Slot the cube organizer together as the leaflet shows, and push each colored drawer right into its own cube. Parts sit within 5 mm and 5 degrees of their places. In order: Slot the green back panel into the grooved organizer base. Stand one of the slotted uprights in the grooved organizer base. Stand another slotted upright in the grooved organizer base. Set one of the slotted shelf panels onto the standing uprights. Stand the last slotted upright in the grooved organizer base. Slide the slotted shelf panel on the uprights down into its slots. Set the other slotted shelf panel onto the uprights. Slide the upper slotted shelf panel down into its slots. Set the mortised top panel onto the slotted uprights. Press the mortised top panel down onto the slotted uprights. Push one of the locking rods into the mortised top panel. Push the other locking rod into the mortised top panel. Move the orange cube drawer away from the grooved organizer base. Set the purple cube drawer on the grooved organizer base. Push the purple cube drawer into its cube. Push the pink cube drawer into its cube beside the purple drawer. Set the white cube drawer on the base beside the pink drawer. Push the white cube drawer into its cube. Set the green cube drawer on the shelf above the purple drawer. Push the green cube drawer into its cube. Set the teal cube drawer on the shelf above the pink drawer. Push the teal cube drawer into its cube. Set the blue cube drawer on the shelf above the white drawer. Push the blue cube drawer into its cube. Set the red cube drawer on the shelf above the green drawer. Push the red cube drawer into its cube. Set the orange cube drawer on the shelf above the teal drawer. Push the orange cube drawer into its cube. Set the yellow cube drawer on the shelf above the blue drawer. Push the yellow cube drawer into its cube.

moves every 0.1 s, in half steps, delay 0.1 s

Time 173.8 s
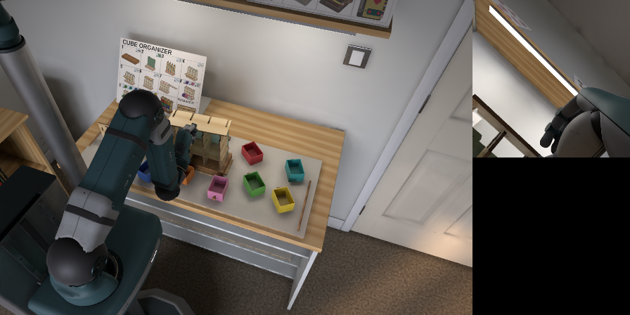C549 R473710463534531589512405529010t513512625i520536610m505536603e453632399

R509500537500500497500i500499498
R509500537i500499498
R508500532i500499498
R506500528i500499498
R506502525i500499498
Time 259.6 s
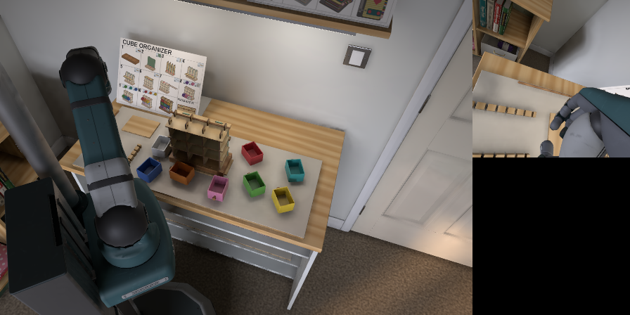C549 R389728493530594482441533574010t517529607i517565608m506543574e418622415

R441578537539470505500
R442578539539472505500
R442580539540472503500
R442582539540474503500
R442580539542474502500
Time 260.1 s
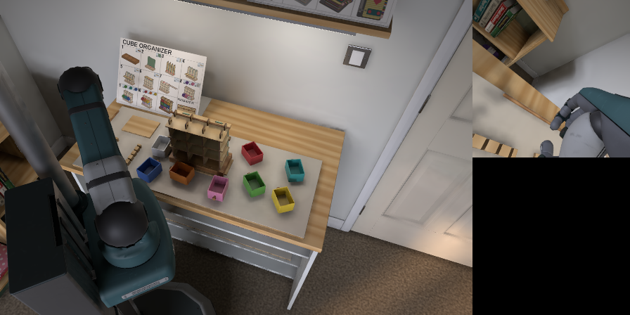C549 R376747504528595517424511564010t517529607i517565608m506543574e412634420

R442582539542476502500
R447576535539478502500
R466550521527486501500
hold
R496500499
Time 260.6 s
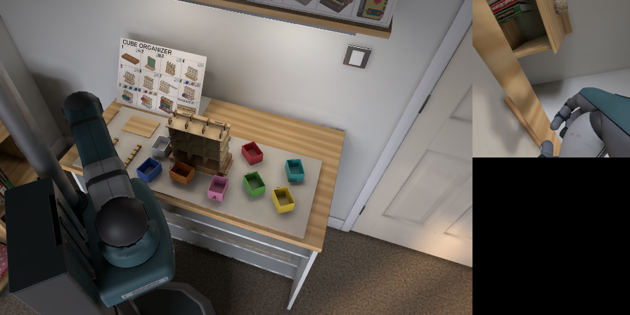C549 R363765515521584550413493549010t517529607i517565608m506543574e406656424

R498500499502500501500
R498504499
R500518500
R498532499
R500532500
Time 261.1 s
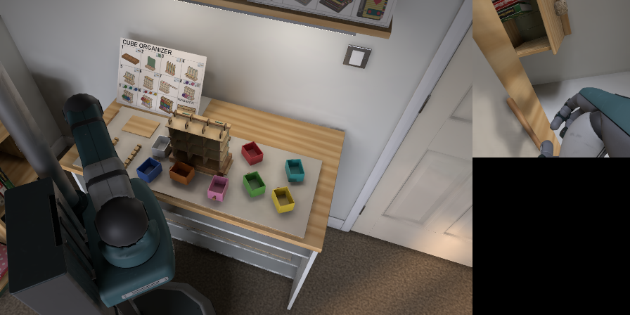C549 R362767515520583552413491548010t517529607i517565608m506543574e405657424

R500522500
R500510500
hold
hold
Rt501505500i501495500
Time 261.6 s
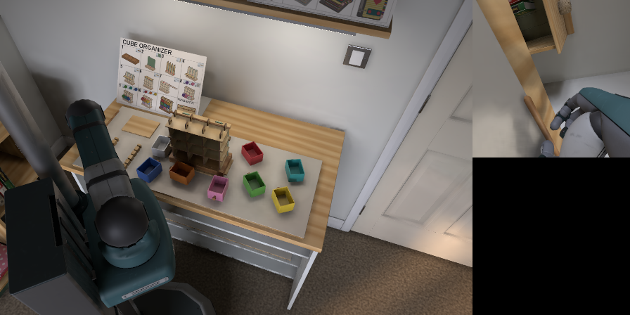C549 R362772515520583552413491548009t517530606i517565608m506543574e405662425

hold
Ri501495500
Ri500495500
Ri500495500
Rt501498500i500495500
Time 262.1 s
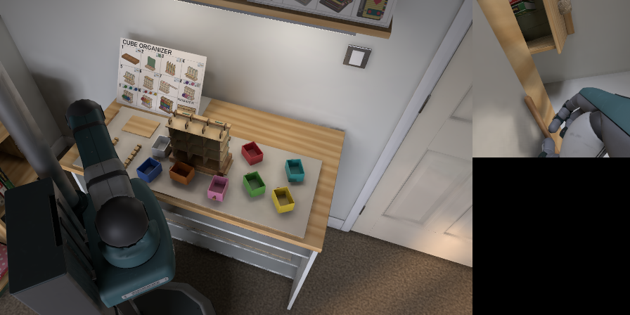C549 R362772515520583552413491548002t517534606i518558608m506543574e405662425

Rt501497500i501495500
Ri501495500
Rt501502500i500498499
Rt501505499i501497498m500500497
hold
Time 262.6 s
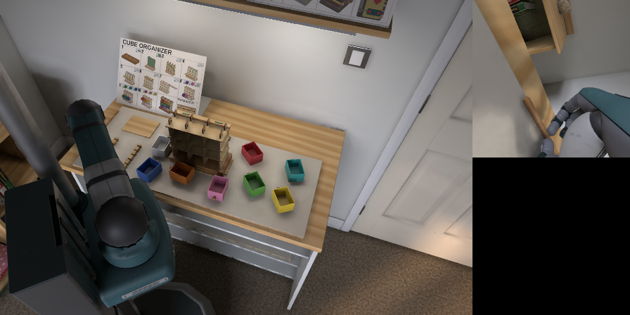C549 R362772515520583552413491548001t517533606i519554608m506543574e405662425

Rt501504498i501497498m500500497
Rt500503499m500500497
R500504500m500500497
Rm500500497
Rt501503499i500497499m500500497
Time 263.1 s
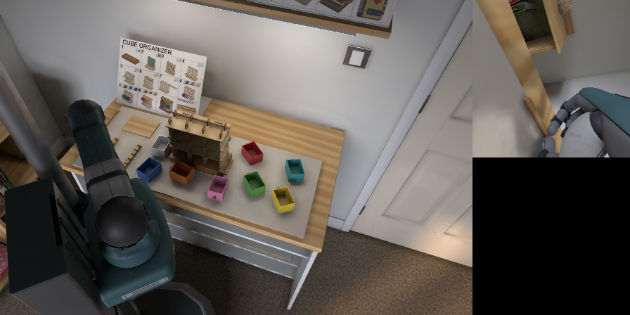C549 R362772515520583552413491548000t517535606i520554607m506543569e405662425

hold
Rm500501498
hold
hold
R501496498499502502500
R502492494498504503500
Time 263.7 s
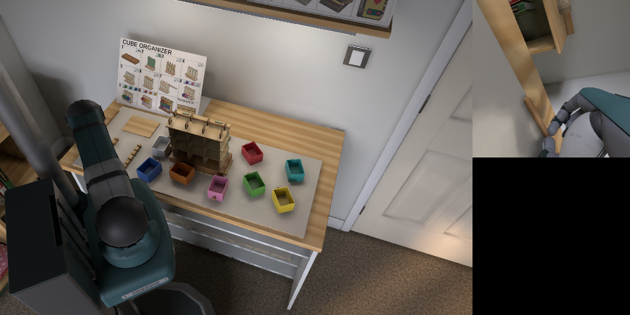C549 R362772514520583551413491549000t517535606i519553608m506544565e405662425

R501490483491506505500m500500499
R498494470485508506500t500502499m500500501
R494496462481510508500i500498499
R492500458480512510500m500500502
R492498458480514510500
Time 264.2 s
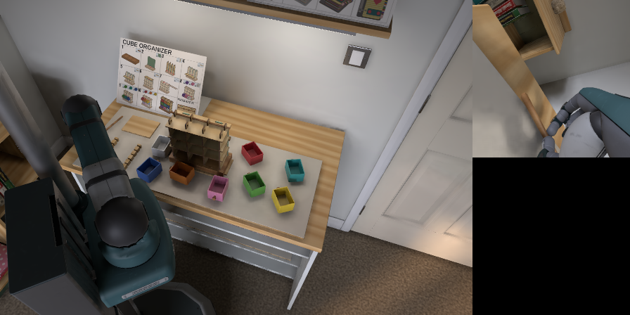C549 R361771506518590539418492557000t518535606i519553608m506544566e404656423

R490500457480514510500
R490500457481516511500
R493502457482518514500
R492500458483520515500
R492500458483520515500t500502500m500500501
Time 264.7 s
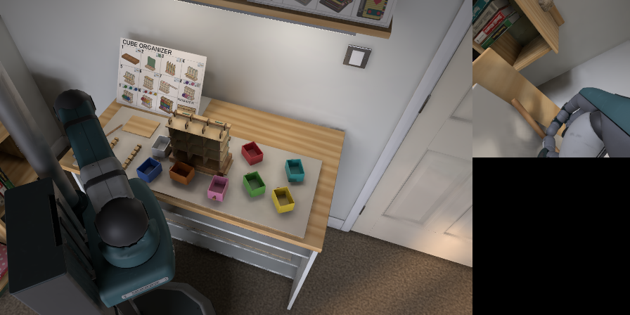C549 R358771494511597521429493570000t518536605i519552607m506544567e402650421

R492500461483522515500
R493500469485522516500
R496502482491516511500t500501500i500498500
R499500494496506505500
hold
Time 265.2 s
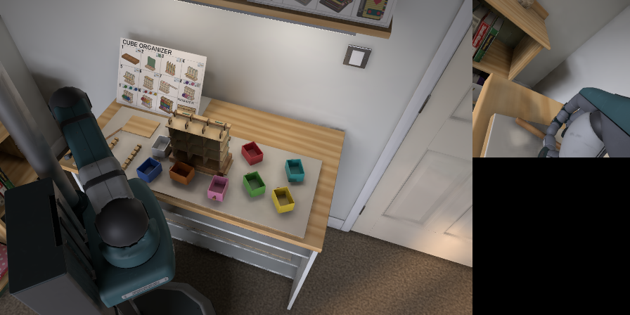C549 R357771488502599510440493580000t518538606i519551607m506544567e401647420

Rt500501500
R501502498
R501508498t500499500i500502500m500500502
R500512500t500496501i499508501
R501512498t500493501i498512501m500500502
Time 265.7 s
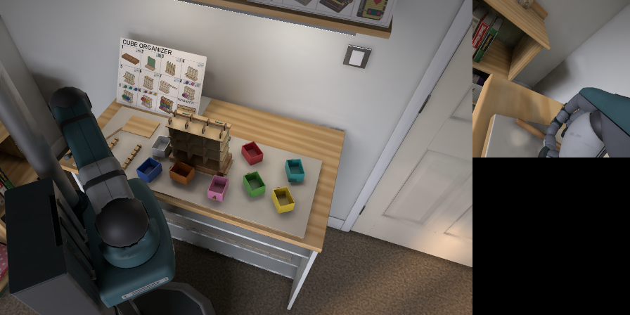C549 R356771488502599510440493580000t518538605i519552607m506544568e401647420

R501508498t500492503i498512501m500500502
R501488498t500491503i499507500m500500502
R502470501t501496502i500502500m500500502
R502470501t500499500m500500502
Rm500500502
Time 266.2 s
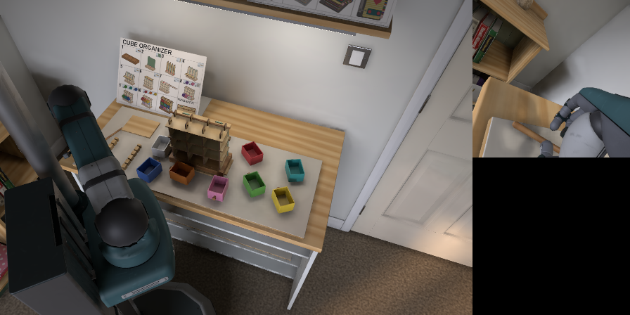C549 R357768488502599510440493580010t518529607i518564608m506544572e401645419

Rt500501499m500500502
Rm500500502
hold
hold
hold
R498500499
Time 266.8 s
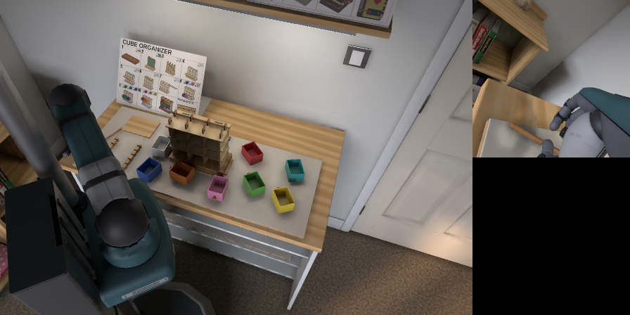C549 R356768488503599510440494580009t518530606i518564608m506544574e402644419

hold
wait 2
R498496496507486491500
R496494492515472484500
R495492491520466480500
R495494491518470481500
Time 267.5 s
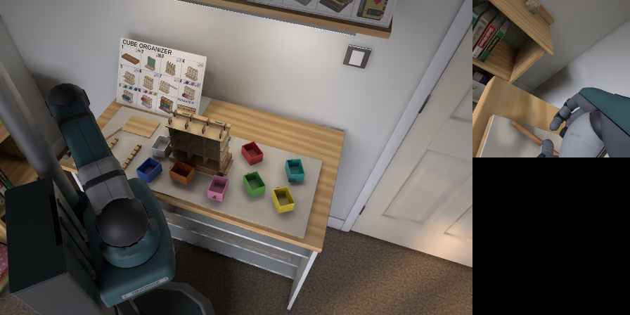C549 R356767487507599515432493573009t518530606i518564608m506544574e401644418

R496496495510482487500
R500498497504494495500
hold
hold
R499518502
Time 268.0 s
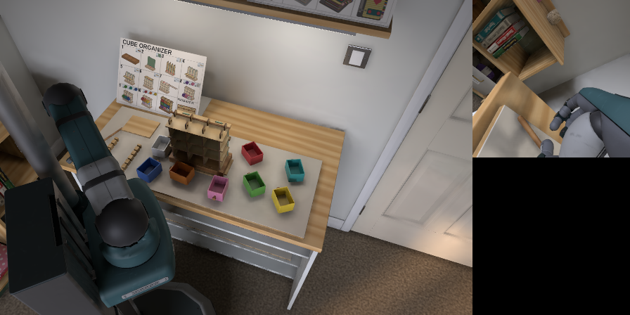C549 R356766486513596525422494562009t518530606i518564608m506544574e400643417

R499534502502500501500
R500534500
R500520500
R500510500
hold
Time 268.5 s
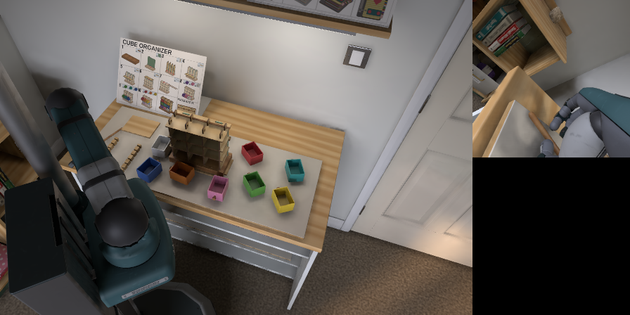C549 R356772487513596526422494562009t518530606i518564608m506544574e399648419

hold
Rt500505500i500495500
hold
Ri500495500
Ri501495500
Ri501495500
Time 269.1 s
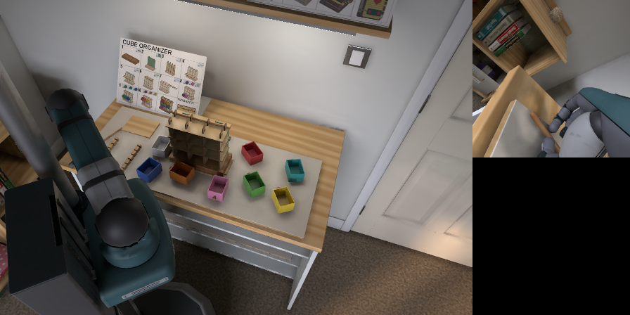C549 R355772487513596526422494562002t517534606i518559608m506544574e399648419

Rt500497500i501495500
R503502500t500496500i500495499
Rt500499500i500499499
Rt500503500i500498499m500500499
Rt500504499i500498499m500500497
